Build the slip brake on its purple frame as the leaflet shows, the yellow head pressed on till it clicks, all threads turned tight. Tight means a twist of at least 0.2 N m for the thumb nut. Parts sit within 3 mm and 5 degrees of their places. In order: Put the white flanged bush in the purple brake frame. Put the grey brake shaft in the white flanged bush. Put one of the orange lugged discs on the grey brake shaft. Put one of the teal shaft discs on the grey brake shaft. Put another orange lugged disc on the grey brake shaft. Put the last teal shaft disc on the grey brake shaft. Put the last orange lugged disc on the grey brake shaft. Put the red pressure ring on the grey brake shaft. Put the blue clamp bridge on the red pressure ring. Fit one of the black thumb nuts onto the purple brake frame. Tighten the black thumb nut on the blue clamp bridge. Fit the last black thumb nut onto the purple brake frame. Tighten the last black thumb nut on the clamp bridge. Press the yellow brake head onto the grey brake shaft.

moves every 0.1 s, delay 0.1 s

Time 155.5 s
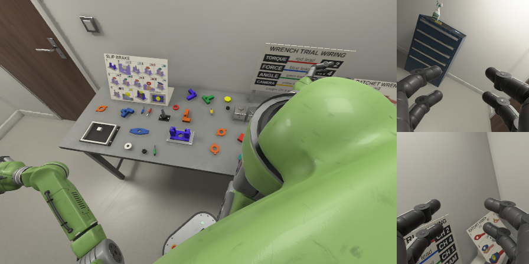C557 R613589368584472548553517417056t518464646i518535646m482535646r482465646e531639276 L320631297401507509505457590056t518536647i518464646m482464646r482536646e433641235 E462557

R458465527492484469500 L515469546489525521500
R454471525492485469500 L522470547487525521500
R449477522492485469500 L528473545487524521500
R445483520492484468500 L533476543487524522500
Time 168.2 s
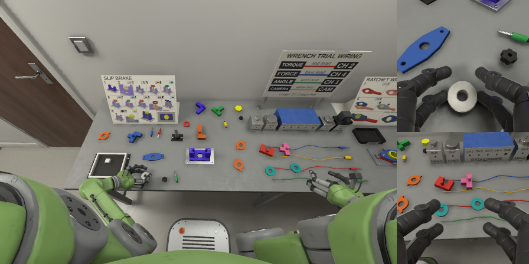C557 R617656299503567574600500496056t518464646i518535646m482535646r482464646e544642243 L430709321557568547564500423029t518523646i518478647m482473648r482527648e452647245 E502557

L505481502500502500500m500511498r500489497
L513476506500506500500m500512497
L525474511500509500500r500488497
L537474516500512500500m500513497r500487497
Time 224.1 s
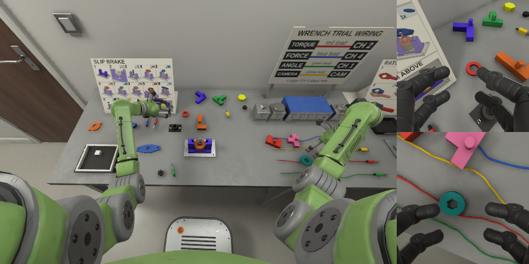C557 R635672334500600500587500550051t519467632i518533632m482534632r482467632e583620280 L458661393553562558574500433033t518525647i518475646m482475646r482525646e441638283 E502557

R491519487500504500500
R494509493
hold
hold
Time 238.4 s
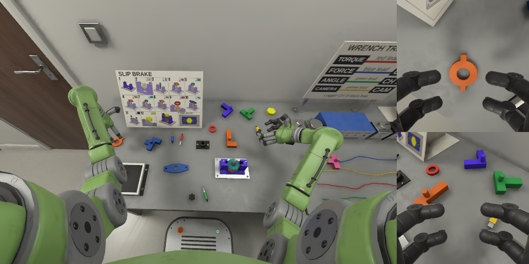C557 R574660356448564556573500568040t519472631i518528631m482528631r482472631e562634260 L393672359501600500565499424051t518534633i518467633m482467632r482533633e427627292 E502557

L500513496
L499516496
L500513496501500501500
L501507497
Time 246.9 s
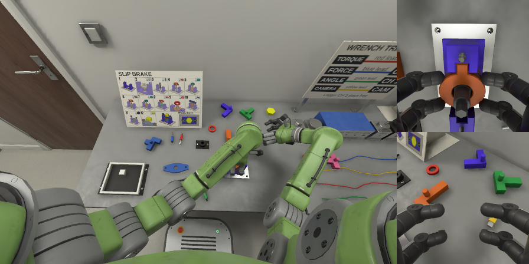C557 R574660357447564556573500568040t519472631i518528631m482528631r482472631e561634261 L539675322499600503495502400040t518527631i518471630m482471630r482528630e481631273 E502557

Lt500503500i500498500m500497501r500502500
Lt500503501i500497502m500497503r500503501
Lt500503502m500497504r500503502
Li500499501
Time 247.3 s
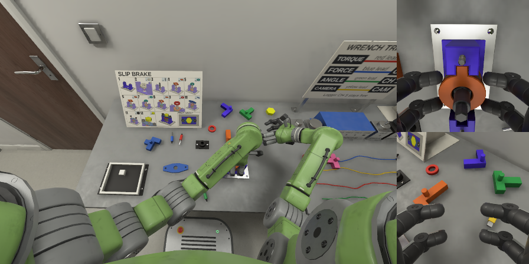C557 R574660357447564556573500568040t519472631i518528631m482528631r482472631e561634261 L538676321499600502495502400046t518530631i518469631m482467631r482531630e481631272 E502557

Lm500501500
Lt500501501i500499501m500501499
hold
Lt500501500
L499499499
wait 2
L499491499
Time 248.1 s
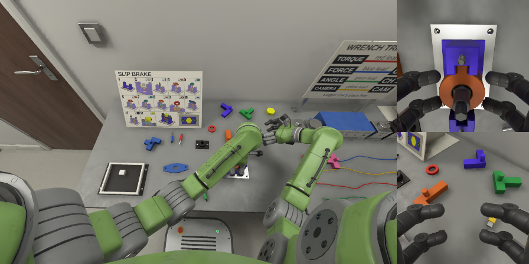C557 R574660356447564556573500568040t519472631i518528631m482528631r482472631e561634260 L538676321499600502495502400051t518533633i518466633m482467633r482533632e481631272 E502557

L499482499
L500475501500499499500
R498499500 L500471505500498498500t500501501i500500501r500501502
R491501503498497497500 L497472517500495495500r500501502
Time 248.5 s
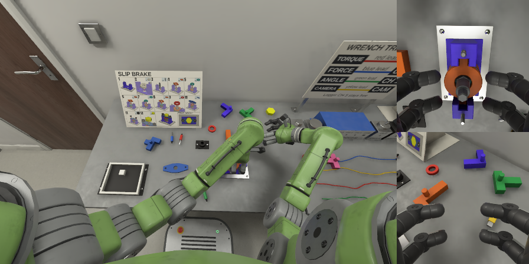C557 R574660357447564556573500568040t519472631i518528631m482528631r482472631e561634261 L539668322500600503496503400051t518533633i518466633m482467633r482533632e481629273 E502557

R483503506495493494500 L492476529499492492500r500501501
R472505511492489491500 L479481538500489489500
R462508515489486488500 L466484541501487487500
R454509518488483484500 L453487535502486486500
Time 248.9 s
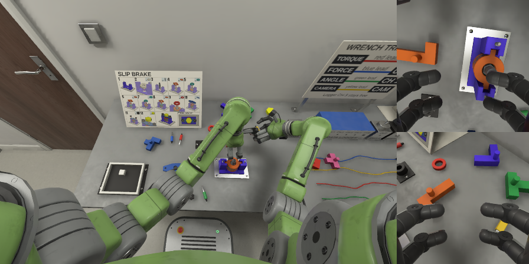C557 R564662360448574543564500577040t519472631i518528631m482528631r482472631e560632265 L533658335513599503510502400052t518534634i518466633m482467633r482534634e479625279 E502557

R450509519489481482500 L446489526502486486500
R449509519490481481500 L441491518503486486500
R449510519491481480500 L440492514504486486500
R448511520493480479500 L441493517505485486500
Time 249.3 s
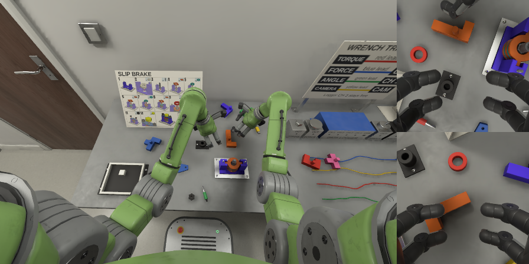C557 R544668368462591517540500592040t519472631i518528631m482528631r482472631e556627280 L511654346533594511531501405052t518534634i518466633m482467633r482534634e464629277 E502557

R450513519494481479500 L444495523506485486500
R455515517496483480500 L447495529507485486500
R462516514498485483500 L450495533508484486500
R474515509500488487500 L451495533509484487500
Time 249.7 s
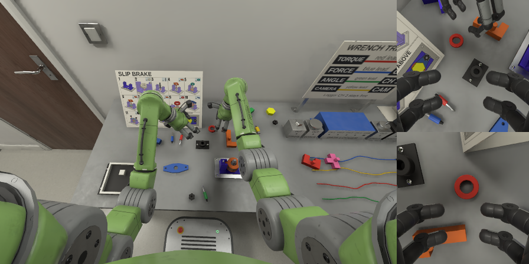C557 R525675376489599501513501599040t519472631i518528631m482528631r482472631e543618297 L488651358548583528552500414052t518534634i518466633m482467633r482534634e453633272 E502557

R486512504501492491500 L452494532510485488500
R495507500501496496500e494498503 L457494528510486490500e487509503
L464495524509488492500
L474497518507491494500
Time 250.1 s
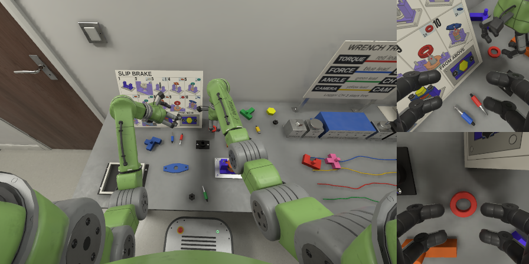C557 R520678378500600500503500600040t519472631i518528631m482528631r482472631e536614302 L468648372553569549568499427052t518534634i518466633m482467633r482534634e447635271 E502557

L483498513505493496500
R501500499 L492499506
hold
hold
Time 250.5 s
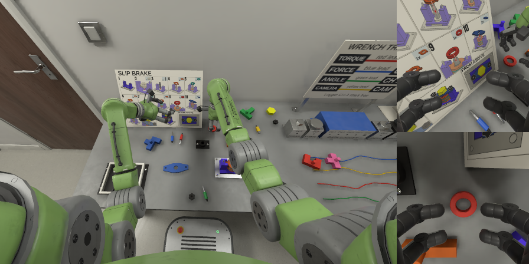C557 R520678378500600500503500600040t519472631i518528631m482528631r482472631e536614302 L461647377552563557574500433052t518534634i518466633m482467633r482534634e444636272 E502557

L502499499
hold
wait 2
L502499499
L503499499
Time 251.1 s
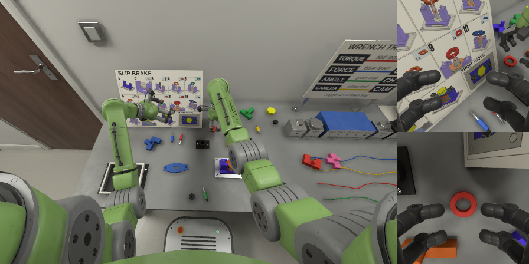C557 R520678378500600500503500600040t519472631i518528631m482528631r482472631e536615302 L461647378552563557574500433052t518534634i518466633m482467633r482534634e444636272 E502557

hold
hold
hold
R499506499e499494503 Le500493498
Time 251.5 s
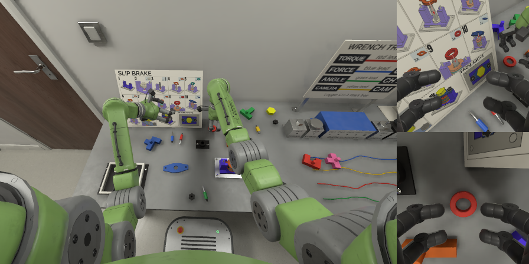C557 R520678378500600500503500600040t519472631i518528631m482528631r482472631e536615302 L462647378552563557574500433052t518534634i518466633m482467633r482534634e444636272 E502557

R498512500
R497517500
R498520499
R500516499 L500499499
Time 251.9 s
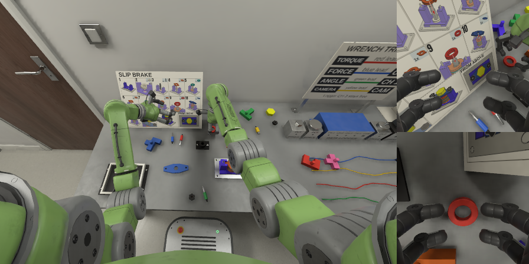C557 R519686378500600500503500600040t519472631i518528631m482528631r482472631e535615303 L462649378552563557574500433052t518534634i518466633m482467633r482534634e445637271 E502557

R500511499
R501509498
R501506498
R501503499
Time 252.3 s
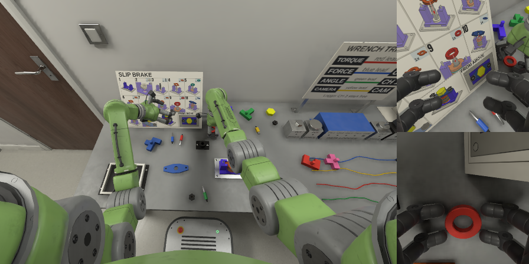C557 R518691378500600500503500600040t519472631i518528630m482528630r482472631e535616303 L462649377552563557574500433052t518534634i518466633m482467633r482534634e444637271 E502557

hold
hold
Rt500504500i500497500m500497500r500503500
Rt500506500i500495500m500495500r500505500
hold
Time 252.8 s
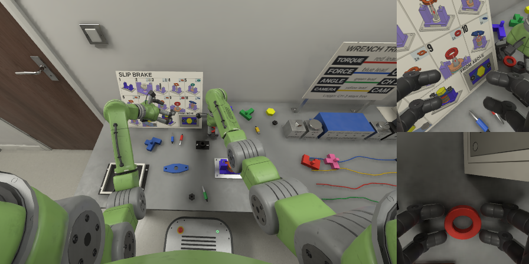C557 R518692378500600500503500600039t519473631i518528630m482527630r482472630e535616304 L462649378552563557574500433052t518534634i518466633m482467633r482534634e444637271 E502557

Ri500495500m500495500r500504500
Ri500495500m500495500r500504500
Rt500501500m500500501r500504500
Rt500498500i500499500m500499500r500501500
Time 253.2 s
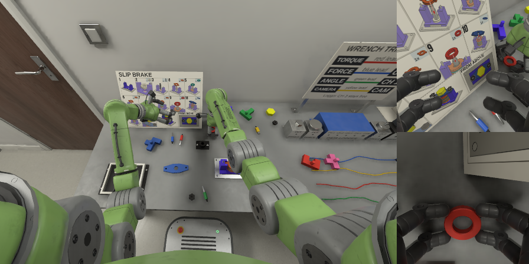C557 R518692378500600500503500600028t519478630i518522630m482522630r482477630e535616303 L462649378552563557574500433052t518534634i518466633m482467633r482534634e444637271 E502557

Rt500500499i500497499m500496499r500504499
Rt500501499i500496498m500495498r500505498
hold
hold
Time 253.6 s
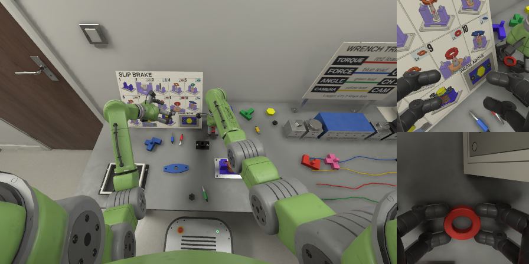C557 R518692378500600500503500600027t519477630i518521630m482521630r482478630e535616303 L462649378552563557574500433052t518534634i518466633m482467633r482534634e444637271 E502557

Rr500504499
hold
R501500499
R501497499
R501493498
R500489499
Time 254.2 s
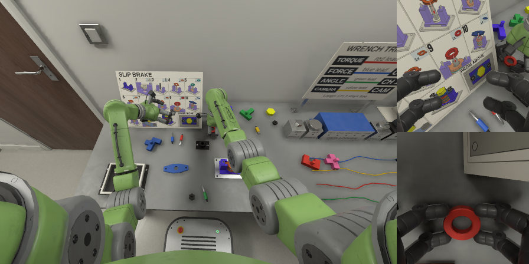C557 R519691378500600500503500600027t519478630i518520630m482520630r482478630e535616303 L462649378552563557574500433052t518534634i518466633m482467633r482534634e444637271 E502557

R500487498t499500500i500498500m500499500r500503499
R502482493
R505475488
R509471475t500501500i500498499m500498499
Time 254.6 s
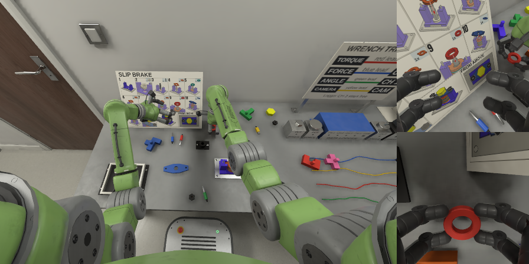C557 R519684376500600501503499600028t518477630i518521630m482521630r482478630e536616301 L462649377552563557574500433052t518534634i518466633m482467633r482534634e445637271 E502557

R513472464i500497499m500497499
R515476463t501502499m500496498r500504499
R513480469
R511482484i500497498
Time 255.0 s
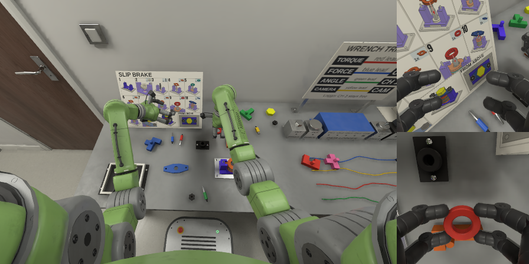C557 R524673363500600502503498600027t518477630i518520630m482521630r482478630e539621289 L462649378552563557574500433052t518534634i518466633m482467633r482534634e444637271 E502557

R510483497
R511484496m500497499
R513486484i500497499r500505498
R515488467e507505475
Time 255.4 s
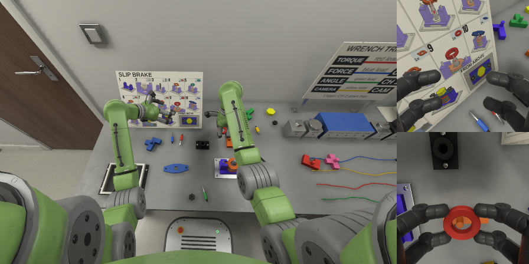C557 R529666359500600501503499600027t519478630i518520630m482520630r482478630e541619285 L462649378552563557574500433052t518534634i518466633m482467633r482534634e444637271 E502557

R517489455e509507464 Le500500501
R517493446e509503454 Le500501501
R515497444e509499449 Le500502502
R511501449e507496453 Le500502502
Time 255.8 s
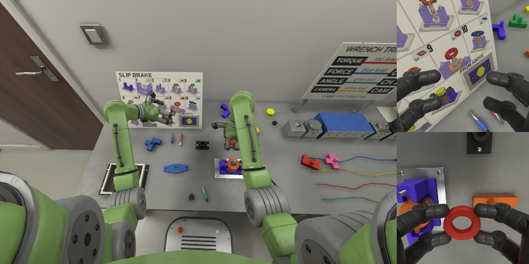C557 R535663340500600502503498600027t519478629i518520630m482520630r482478630e545622269 L461649378552563557574500433052t518534634i518466633m482467633r482534634e444638271 E502557

R508503458e506496461 Le500502501
R506504467
R505505475
R503503485
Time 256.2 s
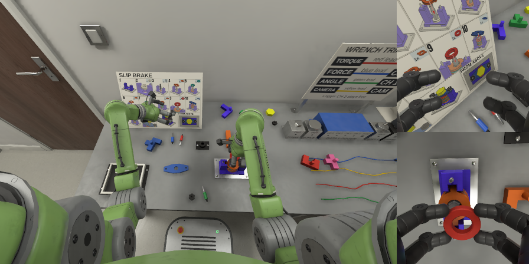C557 R538664324500600501503499600027t519478629i518520630m482520630r482478630e548622250 L462650378552563557574500433052t518534634i518466633m482467633r482534634e444638272 E502557

hold
hold
hold
R499506499499500499500
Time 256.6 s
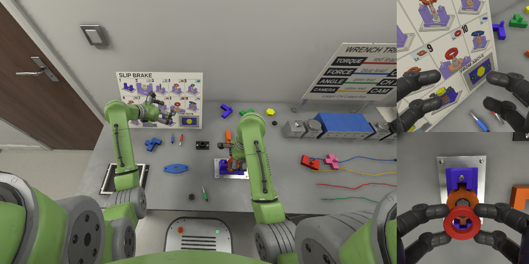C557 R539665321500600500503500600027t519478629i518520630m482520630r482478630e548622247 L462650378552563557574500433052t518534634i518466633m482467633r482534634e444638272 E502557

R499512499
R499515499
R500515499
R500515499
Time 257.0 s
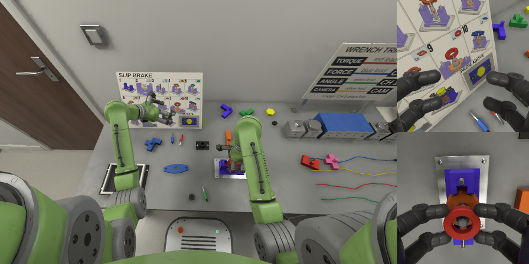C557 R538670321501600499503501600027t519478629i518520630m482520630r482478630e548624247 L462650378552563557574500433052t518534634i518466633m482467633r482534634e444638272 E502557

R500514499
R500511499
R500507499t500501500i500497499r500503499
Rt500501500i500499500m500499500r500501500
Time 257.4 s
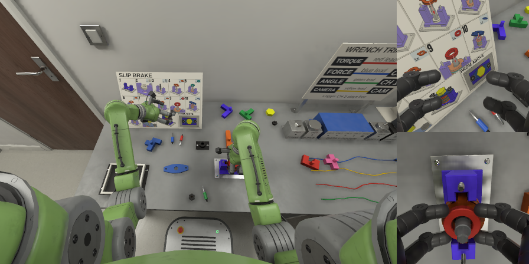C557 R538676321501600499503501600027t519478629i518520630m482520630r482478630e548627247 L462650378552563557574500433052t518534634i518466633m482467633r482534634e444638272 E502557

R500501499t500499500i500501500m500501500r500499500
Rt500498500i500502500m500502500r500499500
Rt500498500i500502500m500502500r500498500
Rt500497500i500503500m500503500r500497500
Rt500495500i500505500m500505500r500495500
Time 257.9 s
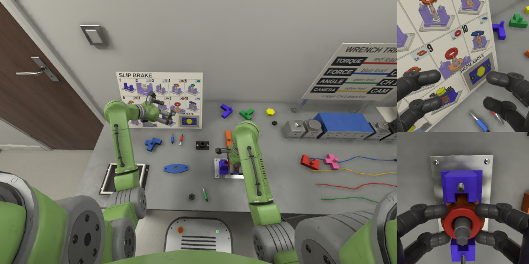C557 R538676322501600500503500600030t519476629i518522629m482522629r482477629e548627247 L462650378552563557574500433052t518534634i518466633m482467633r482534634e444638272 E502557

Rt500495501i500505501m500505501r500495501
Rt500496501i500505501m500505501r500495501
Rt500497500
Rt500500499i500503501m500503501
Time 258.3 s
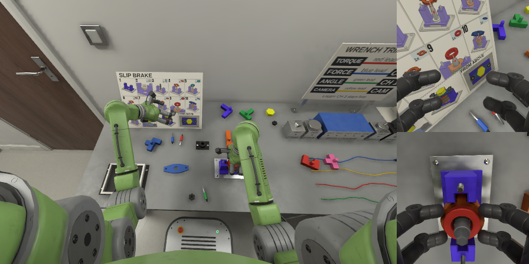C557 R538676322501600500503500600039t519471630i518526629m482526629r482473629e548627247 L462650378552563557574500433052t518534634i518466633m482467633r482534634e444638272 E502557

R501501499t500502500
Rt500502500r500500501
Ri500500501r500502500
Ri500498500r500503500
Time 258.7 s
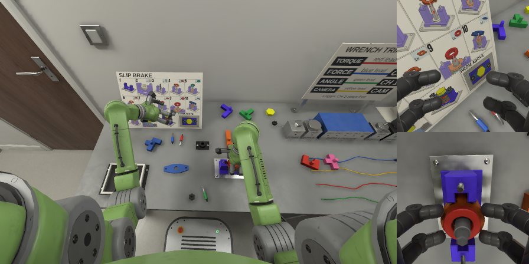C557 R538676322501600500503500600041t519471630i518528630m482527629r482471630e548627246 L462650378552563557574500433052t518534634i518466633m482467633r482534634e444638272 E502557

R501499499
R501491499m500501502r500503499
R500482501i500498499
R499476510500501500500i500499499
R497475521500502500500t500500501i500501500m500499499r500500501
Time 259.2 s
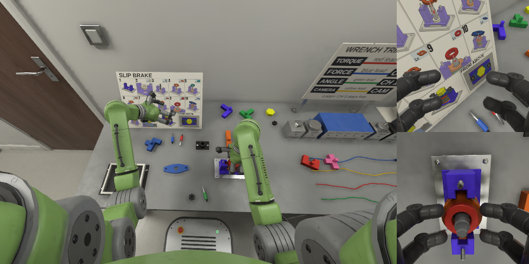C557 R538672322501600500503500600039t519472629i518527630m482528631r482473630e548625247 L462650378552563557574500433052t518534634i518466633m482467633r482534634e444638272 E502557

R496476535500502500500r500499501
R495478546500503501500e494488550
R495477554500504501500m500501500
R495474557501504501500
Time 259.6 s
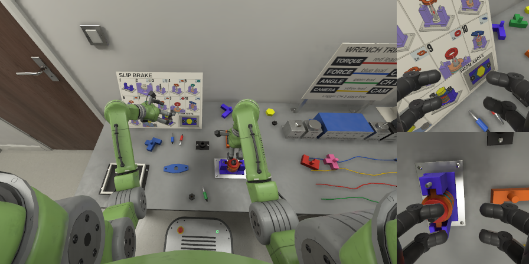C557 R537662336500600499506501600040t519472630i518527630m482527630r482473630e546619263 L462649378552563557574500433052t518534634i518466633m482467633r482534634e444638272 E502557

R497471556501505501500e497487531 Le500495499
R499468555502505502500 L501500497
R502464553501506503500 L502503490498503502500
R507461550501506503500 L503506483495506505500
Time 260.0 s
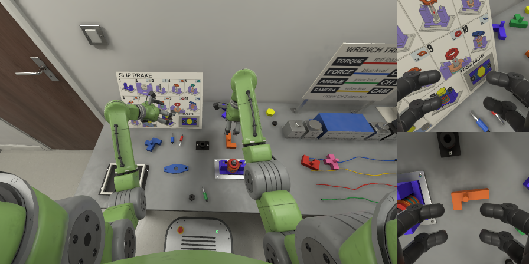C557 R535651360498600499513501599040t519472630i518527630m482528630r482473630e544609287 L462650377552563557574500433052t518534634i518466633m482467633r482534634e444638271 E502557

R514457543502507503500 L505511473492510508500
R521453536503508504500 L507515463489514511500
R531452528504509506500 L509518456488517515500
R540454520504509507500 L510520452487519518500
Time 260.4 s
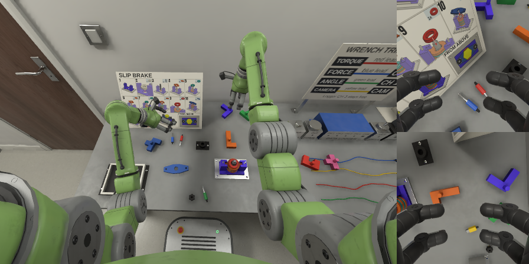C557 R541633380493600500524502597040t519472630i518527630m482528630r482473630e547590305 L464655366551575543564500423052t518534634i518466633m482467633r482534634e445637269 E502557

R548460512504509507500 L511521457488520519500
R554468506504509508500e534481506 L510522467489520519500e504498501
R560483499505510510500 L511522479491518519500
R561497492506512512500 L513521486492517519500
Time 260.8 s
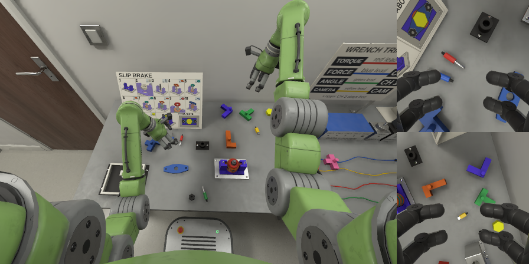C557 R560616387483598506537500593040t519472630i518527630m482528630r482473630e559577310 L467665348536592517540501408052t518534634i518466633m482467633r482534634e449637266 E502557

R553514485507512514500 L514521474494516518500
R541528480509512514500 L512521458496515517500
R525543474510512515500e516554464 L507519451497512514500
R510553471511512515500 L501516454498509510500
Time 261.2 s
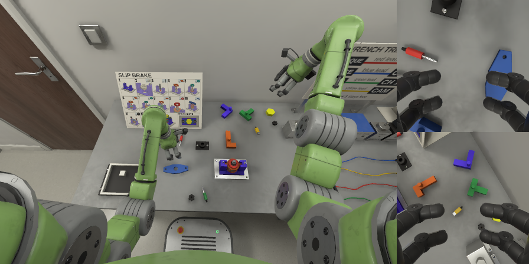C557 R582621382466592521552500585040t519472630i518527630m482528630r482473630e573585300 L471674336512599503517500401052t518534634i518466633m482467633r482534634e452637261 E502557

R499558472511511515500 L497513465499506506500
R494559477511510515500 L496510478499504504500
R494557483511509514500 L497506489
R496551489511508512500
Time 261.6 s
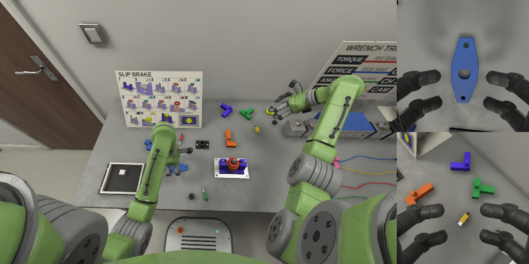C557 R584643372452577542566500575040t519472630i518527630m482528630r482473630e573609283 L471679322501600501507501400052t518534634i518466633m482467633r482534634e450639251 E502557

R497538493509506509500
R498526494507504506500
R498512496504503503500
hold
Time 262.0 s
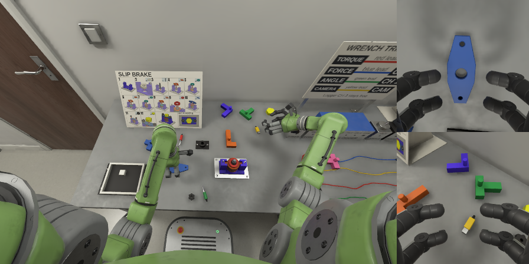C557 R583660369447563556573500569040t519472630i518527630m482528630r482473631e570622272 L471679321500600500506500400052t518534634i518466633m482467633r482534634e450639250 E502557

hold
hold
hold
hold
L499500499
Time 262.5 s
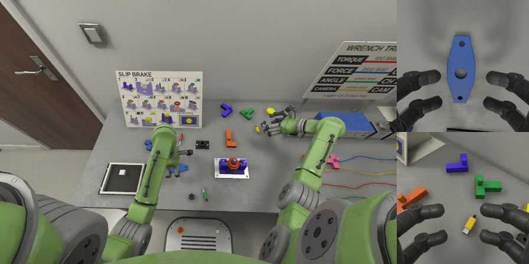C557 R582661369447562558574500568040t519472630i518527630m482528630r482473631e569622271 L471679321501600500506500400052t518534634i518466633m482467633r482534634e450639250 E502557

R498499499 L498500499
hold
hold
hold
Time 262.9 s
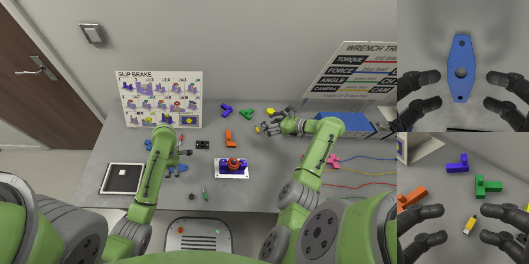C557 R582661369447562557574500568040t519472630i518527630m482528630r482473631e569622271 L471679321501600500506500400052t518534634i518466633m482467633r482534634e450639250 E502557

L501507501500501500500
L502514502
L502519501500501501500
L501520500
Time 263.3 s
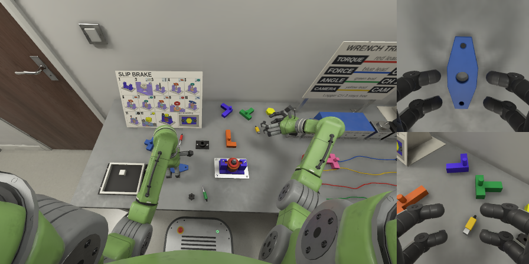C557 R582661369447562557574500568040t519472630i518527630m482528630r482473631e569622271 L471683321500600500506500400052t518534634i518466633m482467633r482534634e450640250 E502557

L500516499
L499511499
L499508499
L499507499
